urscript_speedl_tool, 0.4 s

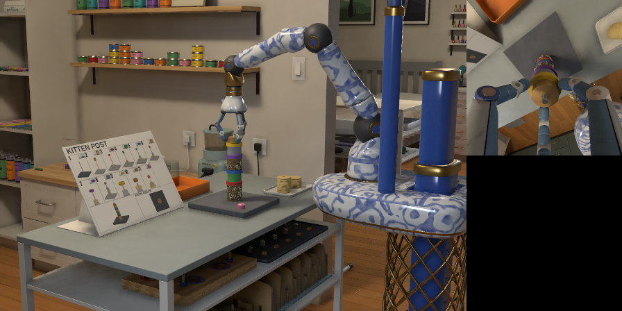R 3 368 2261, 0 100 -1, 99 0 -11, 52, tips 0 -34 146, 30 17 147, -29 17 146. Base. Camera 620, 0 19 98, 100 0 0

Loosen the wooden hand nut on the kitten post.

speedl(in_tool([0.000, 0.000, 0.002, 0.00, 0.02, -0.02]), a=5)
rq_move(182)
set_thumb([0.000, 0.020, 0.000])
set_index([-0.020, -0.011, 0.000])
set_middle([0.017, -0.010, 0.000])
set_base([0.000, 0.000, 0.000])
